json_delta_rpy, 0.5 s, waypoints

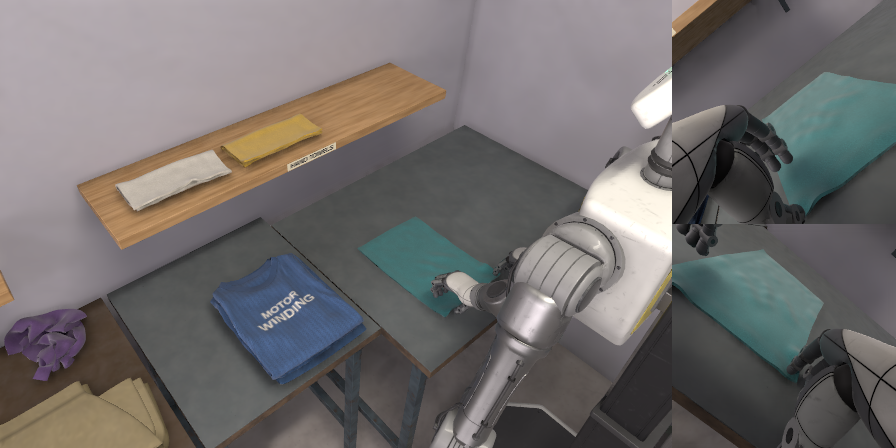R 296 -151 21, 2 1 -100, 100 6 2, 72, tips 9 -10 133, 17 109 135, 7 47 80, -11 43 72. L 354 58 57, 26 -3 -97, -96 12 -26, 46, tips 14 -20 134, 25 -82 135, 6 -82 135, -11 -83 131. Base. Camera -128 865 1139, 57 -48 -67, -64 -77 0

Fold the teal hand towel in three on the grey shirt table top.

{"right": {"position": {"x": 18.2, "y": 16.0, "z": 41.1}, "rotation": {"roll": -0.1, "pitch": -0.2, "yaw": 0.0}, "grip": 0.69, "thumb": {"thumb_x": -0.1, "thumb_y": 0.4, "thumb_z": 0.4}, "index": {"index_x": -0.8, "index_y": 2.4, "index_z": -0.1}, "middle": {"middle_x": 0.6, "middle_y": 0.1, "middle_z": -0.2}, "ring": {"ring_x": 0.1, "ring_y": -0.1, "ring_z": -0.2}}, "left": {"position": {"x": 0.1, "y": -0.2, "z": 0.6}, "thumb": {"thumb_x": -0.2, "thumb_y": 0.2, "thumb_z": 0.0}, "index": {"index_x": 0.0, "index_y": -0.3, "index_z": 0.0}, "middle": {"middle_x": 0.0, "middle_y": -0.1, "middle_z": 0.0}, "ring": {"ring_x": 0.0, "ring_y": -0.1, "ring_z": 0.0}}, "base": {"forward": 0.0, "left": -0.2, "turn_left": 0.0}}
